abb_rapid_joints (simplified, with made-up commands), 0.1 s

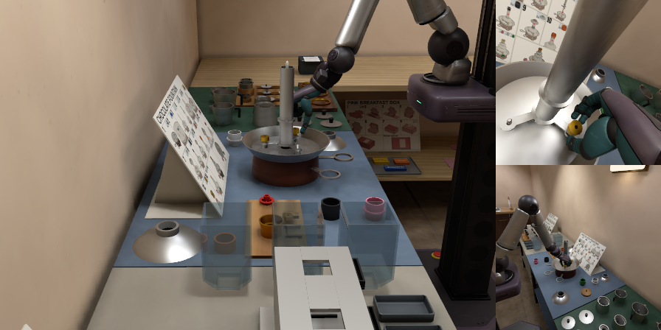R joints 0 34 19 121 -112 26 142, 516 98 124, 5 13 -99, 94 -35 0, 27, tips 15 26 125, 24 68 125, 6 68 126, -10 42 63, -21 39 59. Torso joints 689. Base. Camera 658 1598 642, 0 -92 -39, -100 0 -1
MoveAbsJ [0.1,34.0,18.9,120.6,-112.0,26.3,141.9], v10, fine, tool0;
g_MoveTo 26.9;
Set_thumb [14.7,25.8,124.7];
Set_index [24.3,67.6,125.5];
Set_middle [5.8,67.9,125.5];
Set_ring [-10.4,42.0,63.1];
Set_little [-21.2,39.0,58.8];
Set_torso [689.1];
Set_base [0.0,0.0,0.0];

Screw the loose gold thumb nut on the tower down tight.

MoveAbsJ [-0.1,34.9,18.5,118.5,-110.2,25.3,139.8], v100, fine, tool0;
g_MoveTo 26.7;
Set_thumb [14.6,26.1,124.8];
Set_index [24.3,66.8,125.5];
Set_middle [5.8,68.6,125.4];
Set_ring [-10.4,42.0,64.4];
Set_little [-20.7,39.0,59.1];
Set_base [0.0,0.1,0.0];
